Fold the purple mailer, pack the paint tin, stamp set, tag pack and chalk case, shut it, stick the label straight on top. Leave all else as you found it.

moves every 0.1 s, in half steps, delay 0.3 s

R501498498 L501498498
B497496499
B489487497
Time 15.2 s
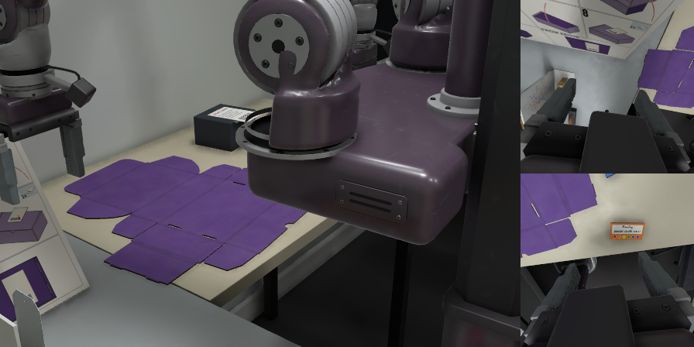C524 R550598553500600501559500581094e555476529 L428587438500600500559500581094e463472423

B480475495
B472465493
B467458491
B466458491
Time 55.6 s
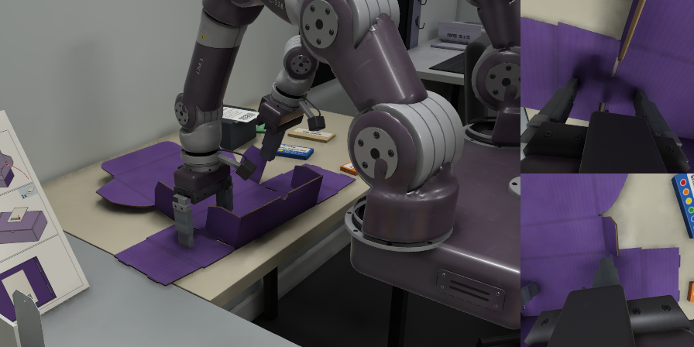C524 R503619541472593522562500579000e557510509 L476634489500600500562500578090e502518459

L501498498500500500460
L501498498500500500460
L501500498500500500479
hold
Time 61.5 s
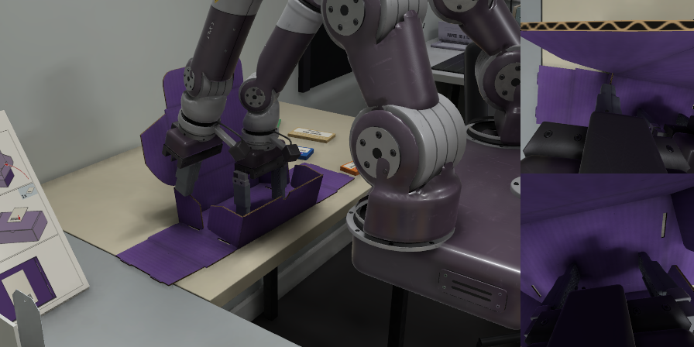C524 R500636515499600500566500575094e540523504 L467618496474594523567500575000e509509452

hold
L499504502
R503512499
R503474499
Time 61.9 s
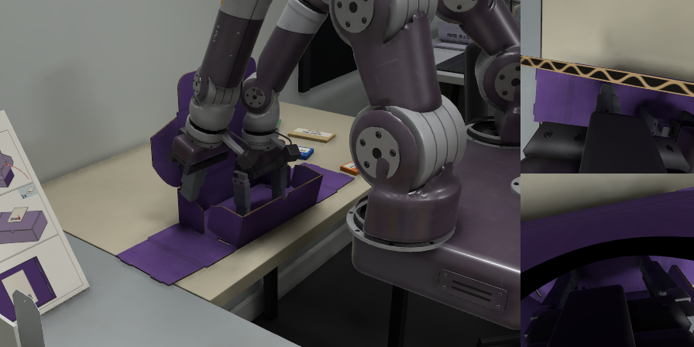C524 R500636515499600500566500575094e540523504 L469619495473593524567500575000e510509451

R503430502
R501396503
R506394506500502500500
R517430519
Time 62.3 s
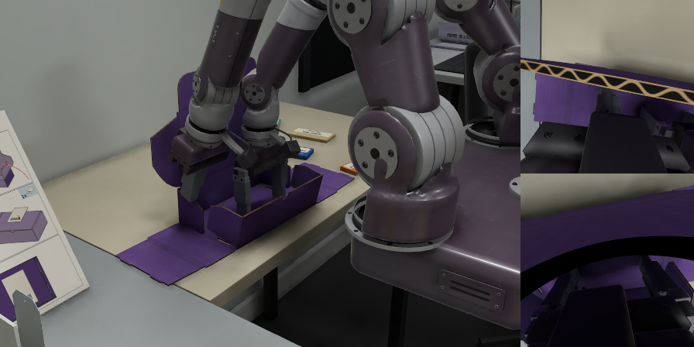C524 R500632515500600500566500575094e541521504 L469619495473593524567500575000e510509451

R529468537
R550490563500500500500
R563498579502500501500
R551508564
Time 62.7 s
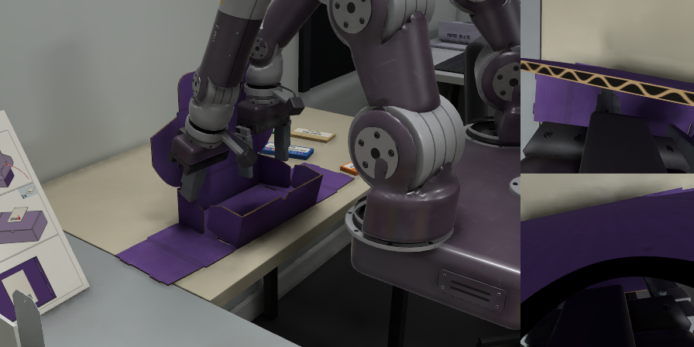C524 R503614518499600500566500575094e550509503 L469619495473593524567500575000e510509451

R528522536503500499485
R509550517
R499574506500500500474
R496572500500500500500
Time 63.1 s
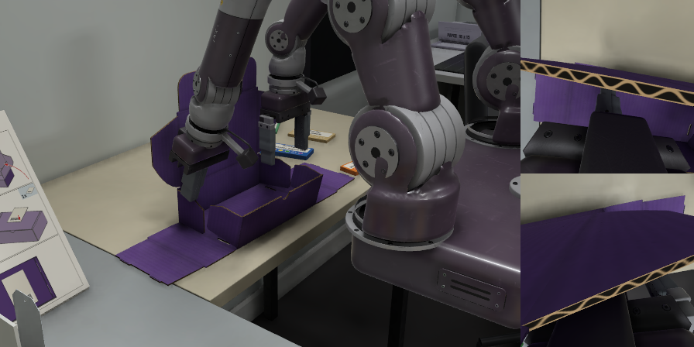C524 R513615532498600500566501575094e556507509 L469619495473593524567500575000e510509451

R498554496502500501460
R498528495
hold
R501500498
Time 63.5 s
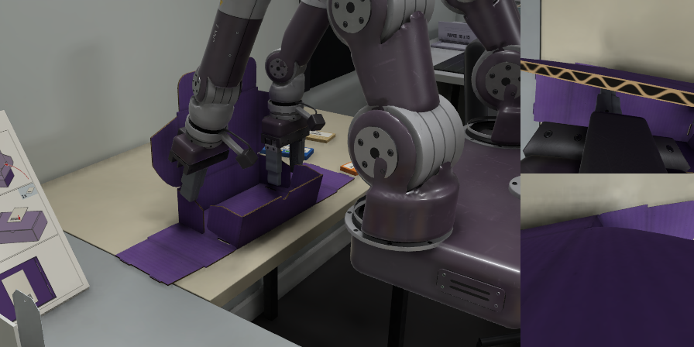C524 R513630533499600501566500575030e549516514 L469619495473593524567500575000e510509451

hold
R505500496
R507500492
R504498493
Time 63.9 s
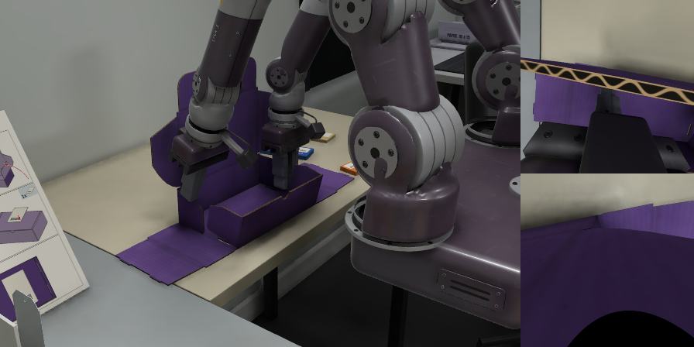C524 R513631533499600501566500575020e549517514 L469619495473593524567500575000e510509451

R502498497500500500480
hold
hold
hold
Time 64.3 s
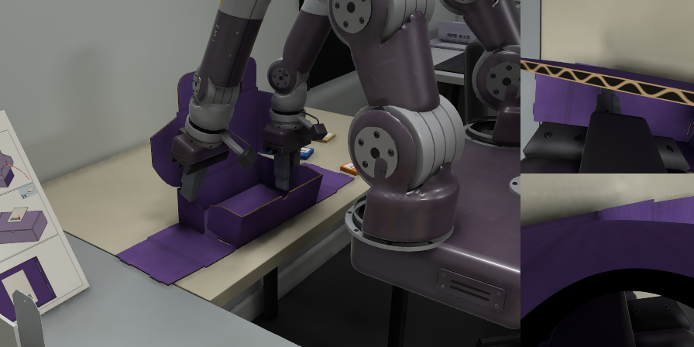C524 R513631532498600501566500575020e549517513 L469619495473593524567500575000e510509451

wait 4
R500504500504500505500
R499508502510500510500 L500500500
R497512505518500517500 L498488495501500498500
R497512505520500521500 L496474486501500494500
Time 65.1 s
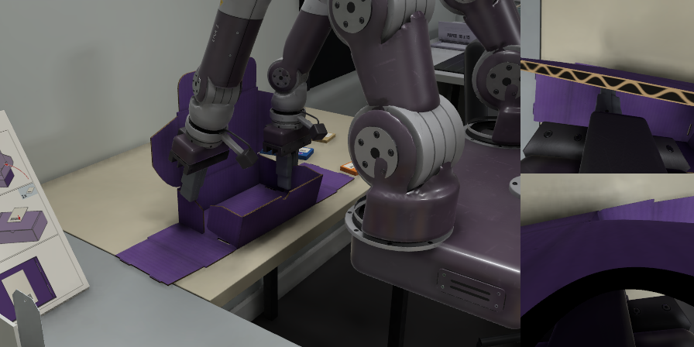C524 R513632532498600501566500575007e549517513 L469619495473593524567500575000e510509451

R499512502517500519500 L491474474501502489500
R501510498513500514500 L489486466503502483500
R501510498509500512500 L488492461504502481500
R503510499510500510500 L489490459504502481500e476496470
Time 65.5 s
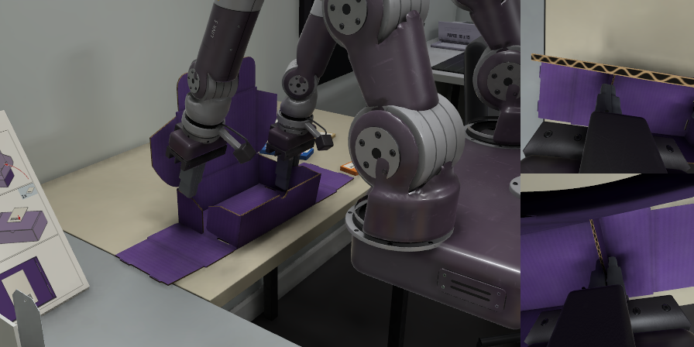C524 R512632533485598514566500575007e551515511 L468616493476594524567498574000e509506450

R503510502513500514500e544534475 L482492446507502476500e483496486
R502510504517500519500 L471496430511502469500
R502510501514500515500 L461498418516504468500
L457502418519504471500
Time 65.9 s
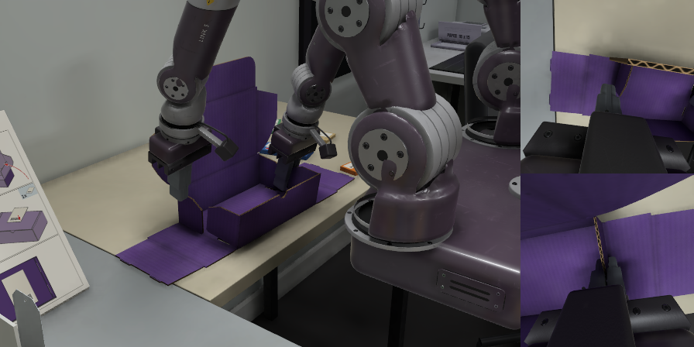C524 R511632534475594522566500575007e559519506 L464614482492596528566484573000e503504442

R505508498 L452506422518502473500
R504502500502500501500 L450508421518502473500
L465504441514502480500
L486502472
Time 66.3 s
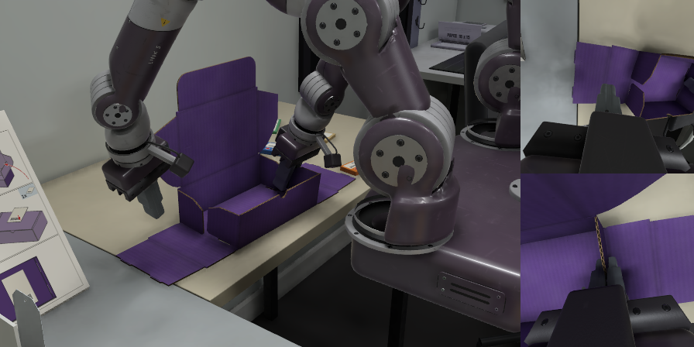C524 R511632534469591528566500575007e566523502 L456614467512591539562462569000e493507432

L500500496501500498500
hold
hold
R504500500493500508500 L500498500
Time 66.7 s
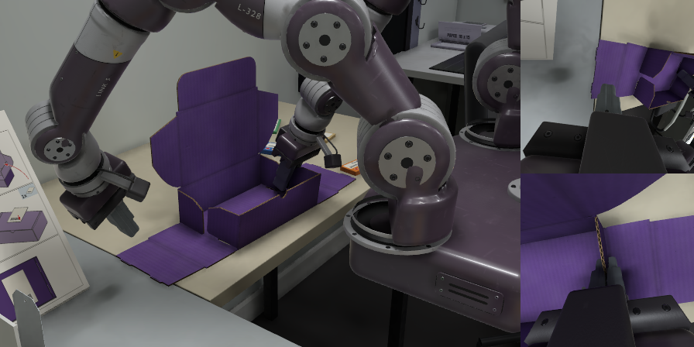C524 R511632534469591528566500575007e567523502 L450615458523585547558449564000e483515423

R503500502486500513500 L498498499
R505500503485500514500 L498498499499502502500
R505500503485500514500 L497498501
R503500502484500516500
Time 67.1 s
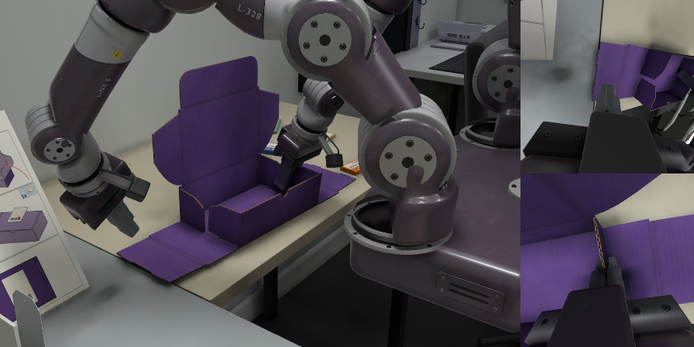C524 R511632534465590524566506575007e567523503 L450615458523585546558449564000e483515423

R503500502484500516500
R503500502484500516500
R503498502485500514500 L503498502
R503498502 L515500513502498501500
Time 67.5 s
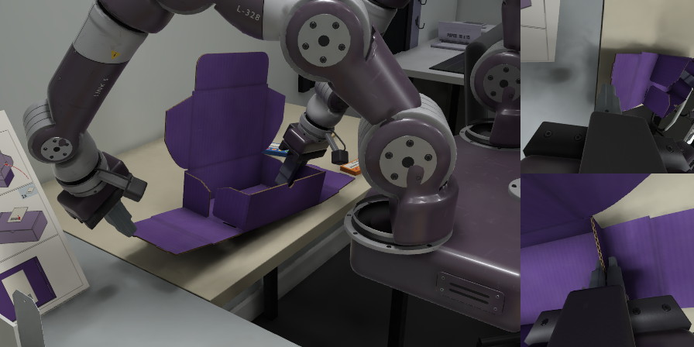C524 R512632534457589515565520573007e567521507 L449615458523586546558450564000e483515423

R502498501497500505500 L526502526504496505500
R502500501 L532500532506496506500
L531500531506496506500
R500500500505500496500 L520502518
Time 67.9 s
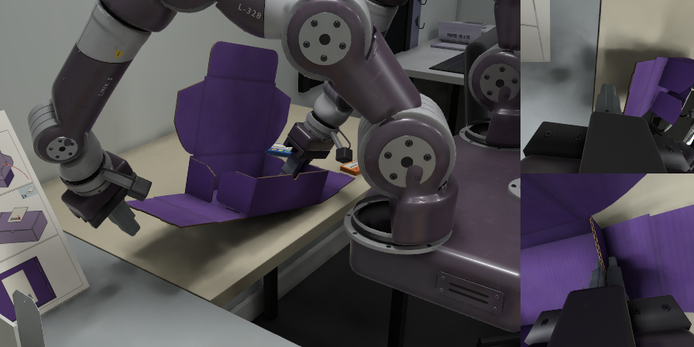C524 R512632534451587508564530571007e567520512 L451616460522586547558450564000e483515424

R500500500509500492500
R499500497511500493500 L503500499
R499500497509498492500 L502500501
R501500498510500490500 L503500502
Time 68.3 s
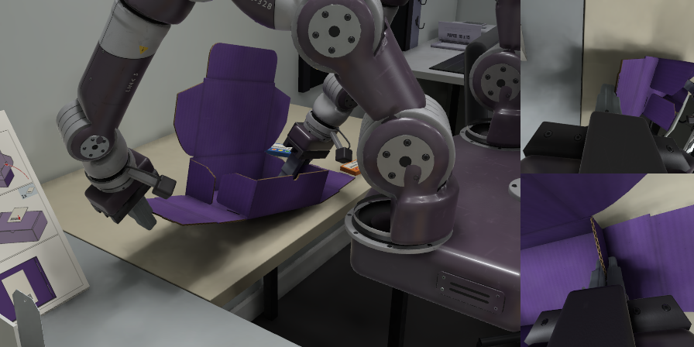C524 R512632535453588511564526572007e567520510 L456616465518585550558450564000e487513426

R501500498513500489500 L506498506
R499502497513500489500 L509498508
R499502497514500487500 L512496511
R501502498514500487500 L514498515
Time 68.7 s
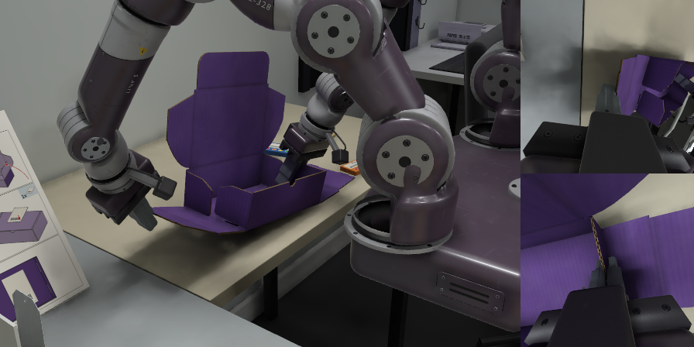C524 R512632534458589517566517574007e567521507 L456617465518585550558450564000e487513426

R501502498511500488500 L518498517
R501504498508500491500 L526488526
R503506499 L537476537
R504508500 L542472544
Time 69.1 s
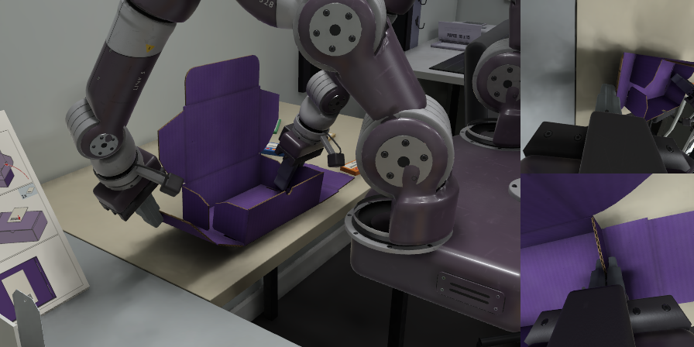C524 R511632534465590526566504575007e568523503 L458616468518585550558450564000e488512428

R503510502 L543474545498502499500
R503510502501502498500 L542476544494506494500
L540480543493508489520
L540490543494506490500
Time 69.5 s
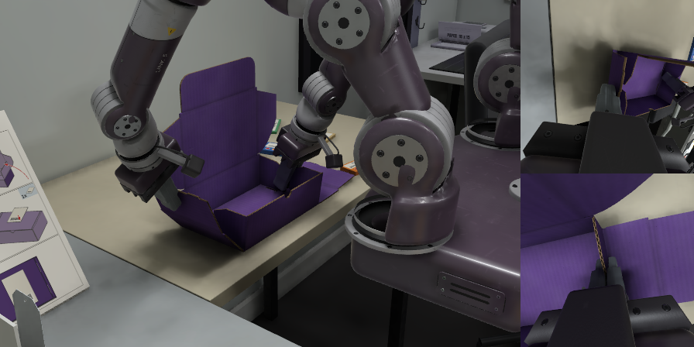C524 R511632534467590528566501575007e568524502 L465612475518585550558450564000e493508431

L536498541496504495500
L525500525
hold
R503510499 L502498501501500498500
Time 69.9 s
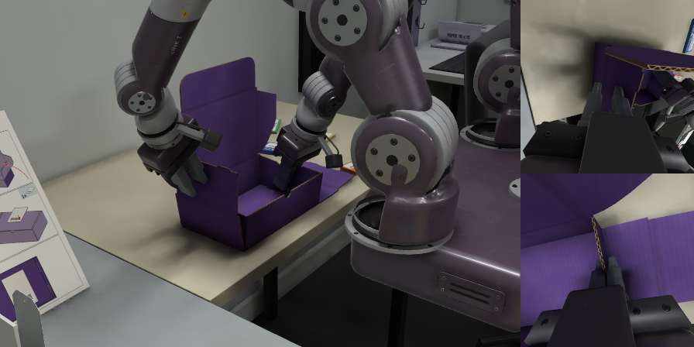C524 R511632534468590528566500575007e568524502 L475609486525586544558450564020e499506438

hold
hold
hold
L509514496501496498532
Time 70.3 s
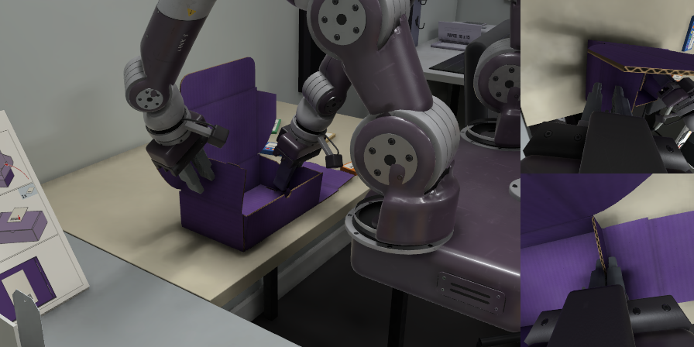C524 R511632534468590528566501575007e568524502 L476609487526586544558450564020e499506439

L517528494503490499500
L524536502505492496500
L526536515
L520536518495500504500
L514532512483500513500
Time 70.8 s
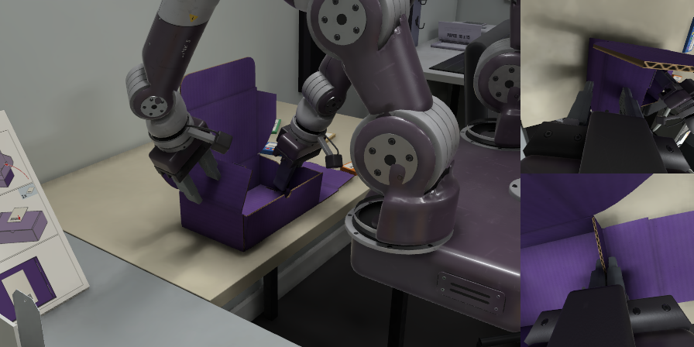C524 R511632534468590528566500575007e568524501 L477612486525586545556449566052e498507439

L509526508474502517500
L509522505470504517500
L506520506470504517500
L504518505471502518500
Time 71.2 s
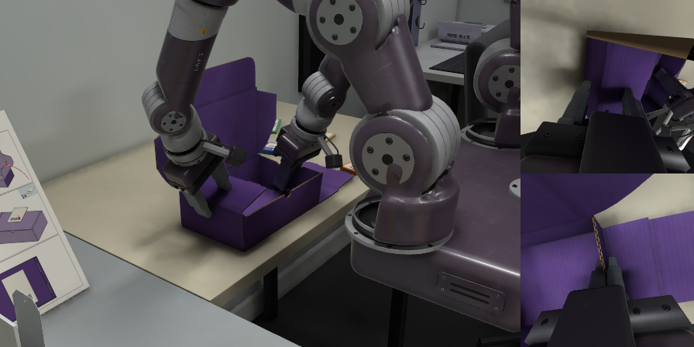C524 R511632534468590528566501575007e568524502 L481619489522588543556453568052e499510443

L501510503481502512500
hold
hold
hold
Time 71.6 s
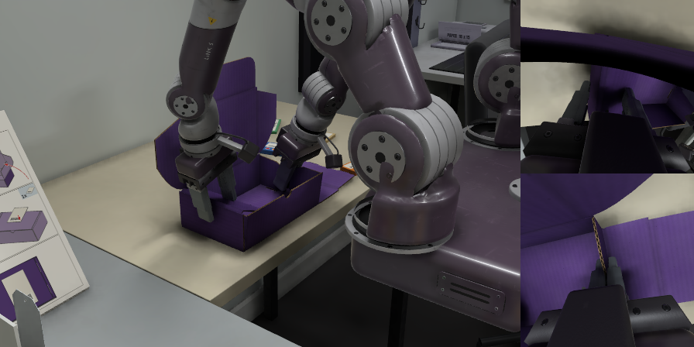C524 R511632534468590528566501575007e568524501 L482623490511597522562476575052e503509451

R504508500 L500502496490500510489
R504506500 L500502491478498518482
L503502490475498520500
L503500490473500524490
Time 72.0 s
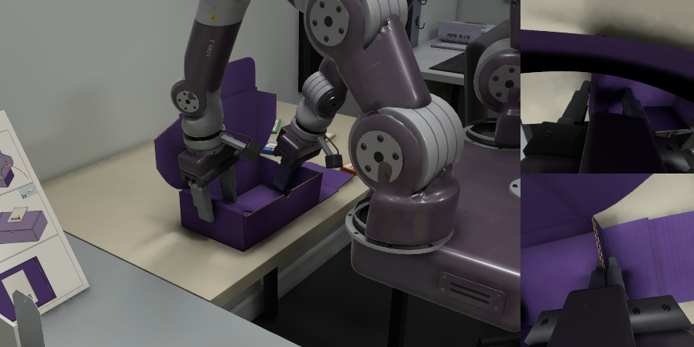C524 R511632534468590528566501575007e568524502 L482624490509598518563480575052e504509453

L498500487462500531491
L493498489456498537490
L491496492470500529490
L491496495489500512490
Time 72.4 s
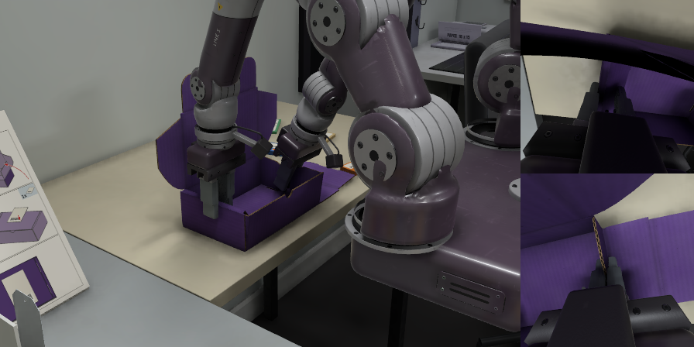C524 R511632534468591527566501575007e568524502 L482624488496600502563501577026e508509457

L496496495496500502491
L498496496500500500491
R500504500 L499498497508502493500
L499496497517502487500
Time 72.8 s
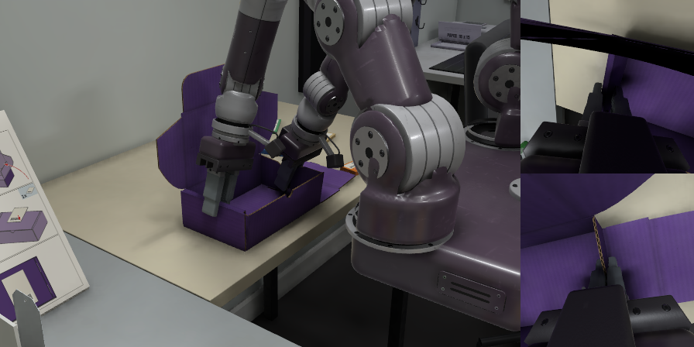C524 R511632534468591528566501575007e568524501 L481624486478596481560528575018e513512464

L500496496519502483500
L502496497519502483500
L502498497518500485495
L501498498516500488500
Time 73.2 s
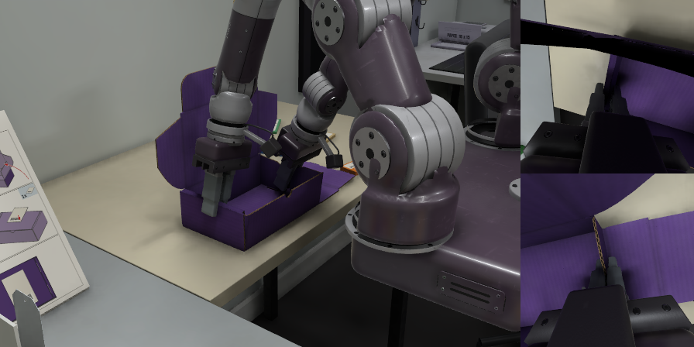C524 R511632534468590528566501575007e568524501 L480624486483598488562520576013e511510461

L501500498
L501502498496502502500
hold
L503502499496500502500
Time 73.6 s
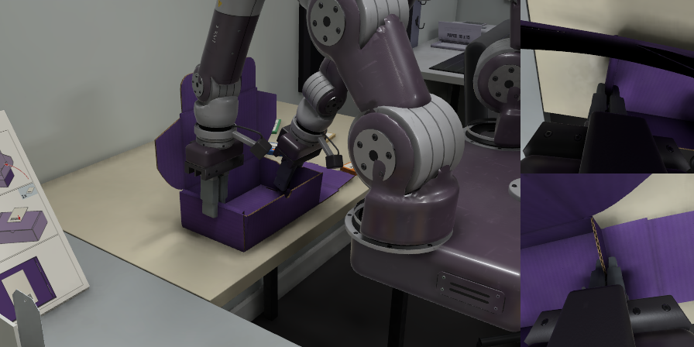C524 R511632534468590528566500575007e568524501 L480624486495600503563501577008e507508456

hold
hold
R502504501501502498523
hold
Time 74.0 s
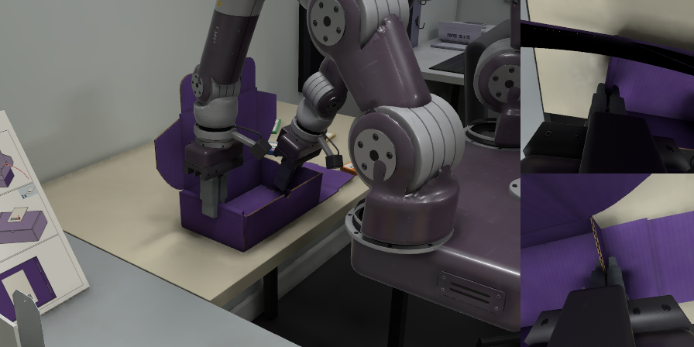C524 R511632534468590528566500575007e568524501 L480624486494600501563504577009e508508456

hold
R500498500500500500500
hold
R503498499
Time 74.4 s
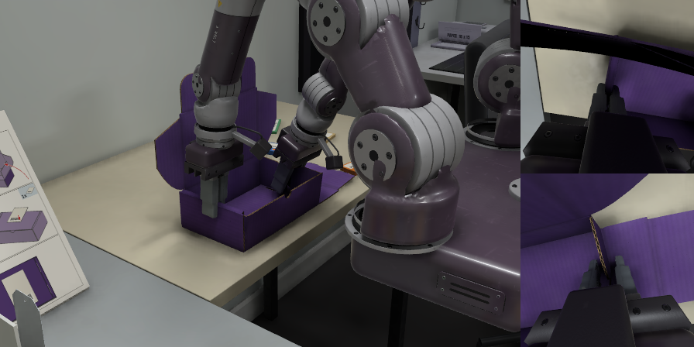C524 R511633534468591528566500575030e568525501 L480624486494600501563504578009e508508456

hold
hold
hold
hold
hold
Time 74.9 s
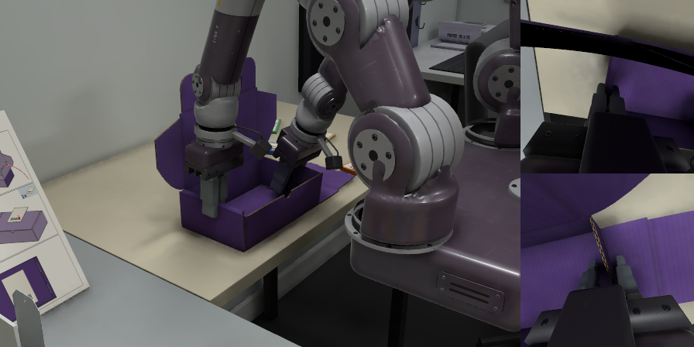C524 R511633534468591528566500575030e568525501 L480624486494600501563504577009e508508456

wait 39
R501496498498500499500
R502484497493500492500
R506470494488498484500 L501502498
R506464494484498479500
R510458494482498476500
R512448491476496470500
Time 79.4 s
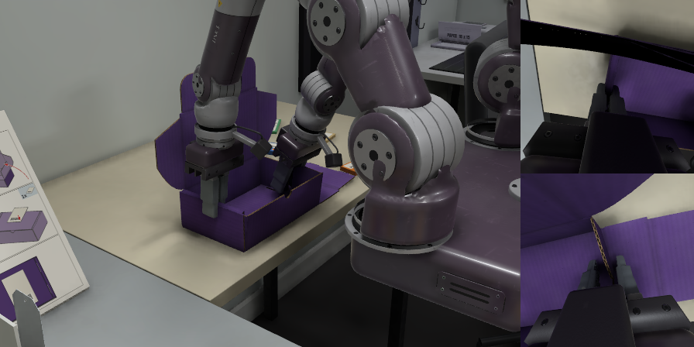C524 R511631534471592526566500575030e565522503 L480624486494600501563504577009e508508456

R515444490472496473496
R517452494474496481500
R529464514478498494484
R545476539480498514500
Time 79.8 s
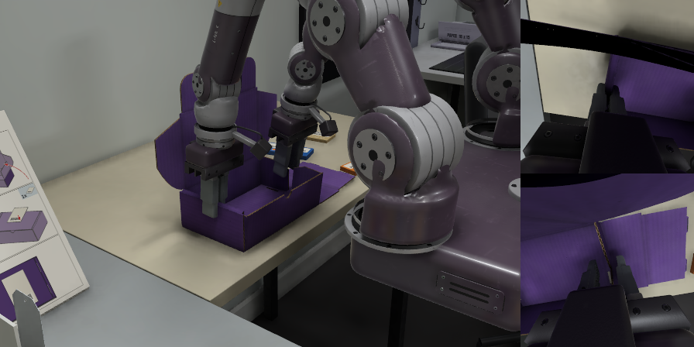C524 R513622533487598513565498576030e555507509 L480624486494600501563504577009e508508456

R557486558482500527491
R562494565481502529500
R560498564480502528500 L501502498501502498500
R556502567479502525500 L498502495507502492500
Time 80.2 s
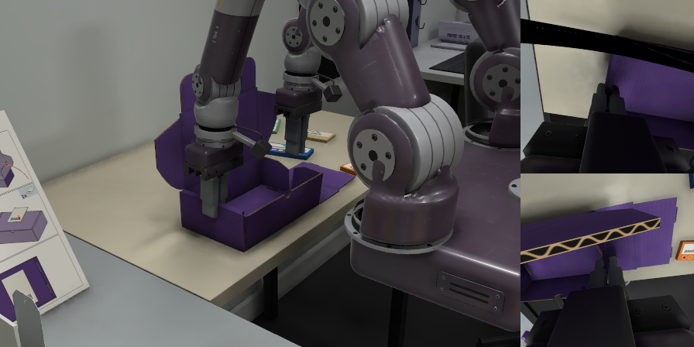C524 R519614536490599496563510577009e562503514 L480624486494600501563503577008e508508456

R554504567480502523500 L496502491513500489500
R555506568478500522500 L493504489514500487500
R546504553482500520500 L494504487515500486500
R523502525 L495502488515500486500
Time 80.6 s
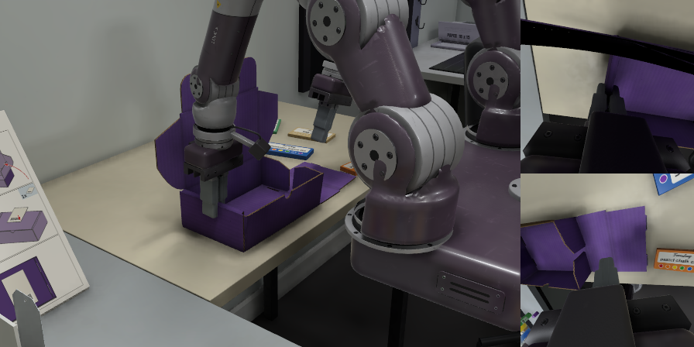C524 R532614550470593481560534573000e574505527 L480624486496600503564500577008e507508455

R505500503 L495502488515500486500
R500498496501500498500 L494502487515498486500
R494498490502502501500 L494500490513498489500
R483500477502504504500
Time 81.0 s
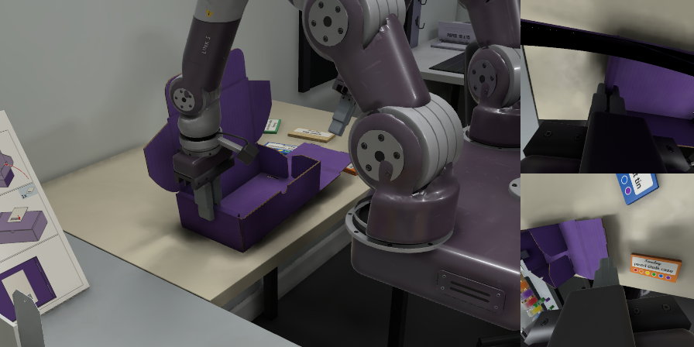C524 R541615562457585470554551567000e581511539 L479624485506599515563485576008e502508450

R475502467504504505500
R472502464506504506500 L501500498
R480500470504504505500 L503500499499500502500
R492500482 L504500500493500505500
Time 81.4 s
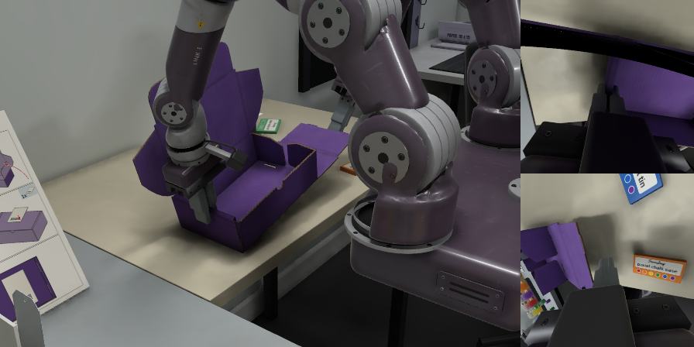C524 R539615559456585472555550567000e580510536 L478624483513596524561473574008e499509447

R498502495 L506500506489500507500
R500502500 L508500507491500508500
R499500497 L506500506491500508500
R497500494 L505500503488500509500
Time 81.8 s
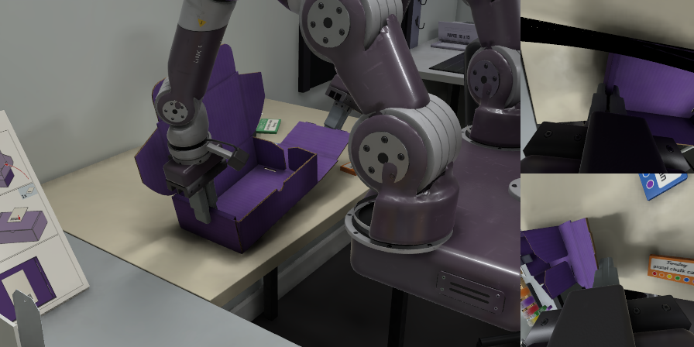C524 R535615554453585475555550567000e579509534 L478624483511597521562477575008e500509448

R496498491 L507500504487500511500
R493498489 L508500507487500511500
R490498485 L508502507487500511500
R488498481 L506502506487500511500
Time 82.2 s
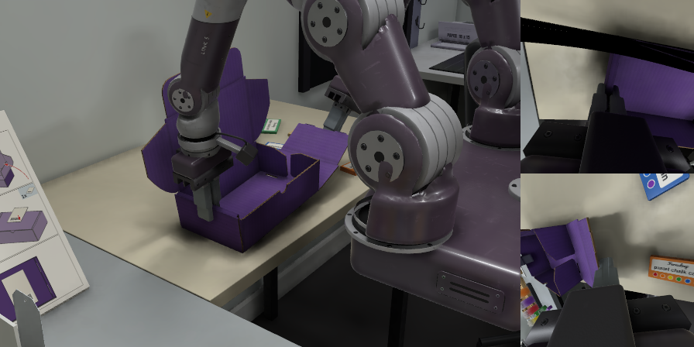C524 R535616554453585475555550567000e579509534 L479624485503599512563489577008e504508452

R482494476 L504504505488500509500
R474482465
R467472456 L501506498
R463472451500498500500 L501508498499500502500
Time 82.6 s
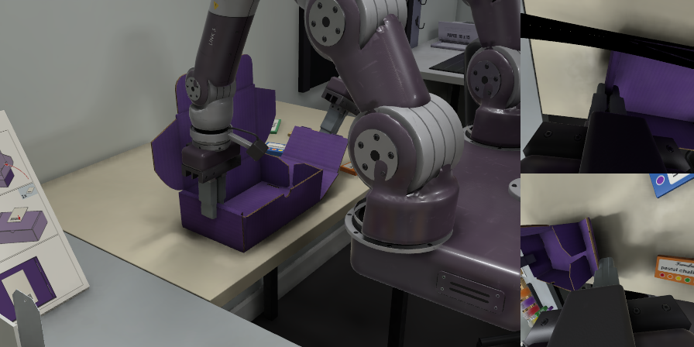C524 R533616551453585475555550567000e578509532 L480624486496600503563500577008e507508455

R462480449497496498500 L501510498
R462482453493494492500
R463484456492492491520
R462492453492494493500
